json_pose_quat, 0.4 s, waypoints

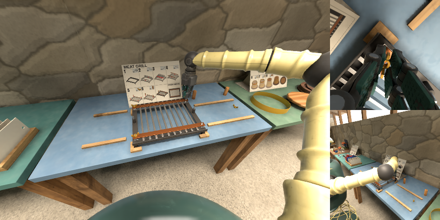R 781 -151 106, 0 0 -100, -77 -64 0, 11. Base. Head 0 41. Camera 135 0 523, 76 0 -65, 0 -100 0
{"arm": {"position": [0.781, -0.151, 0.106], "rotation": [0.000, -0.906, 0.424, -0.001], "gripper": 0.011}, "base": [0.000, 0.000, 0.000], "head": [-0.001, 0.708]}

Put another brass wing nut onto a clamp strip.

{"arm": {"position": [0.782, -0.151, 0.100], "gripper": 0.000}, "head": [-0.004, 0.708]}
